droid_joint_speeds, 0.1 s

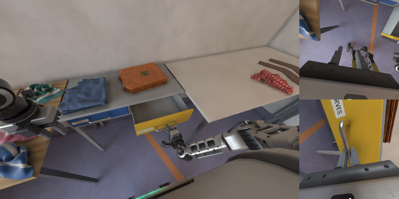R joints 23 41 -98 83 -55 -63 42, 382 -229 701, 91 0 -42, 42 0 91, 12. L joints 90 66 -98 122 85 -83 56, 366 259 982, 1 0 -100, -1 -100 0, 40. Torso joints 476. Base. Head -17 49. Camera 115 -23 1347, 63 -19 -75, -29 -96 0

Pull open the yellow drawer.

[-0.07, 0.02, -0.01, 0.06, -0.04, -0.08, -0.01, 1.00, 0.00, 0.00, 0.00, 0.00, 0.00, 0.00, 0.00, 0.64, 0.000, 0.000, 0.000, 0.00, 0.00, 0.00]
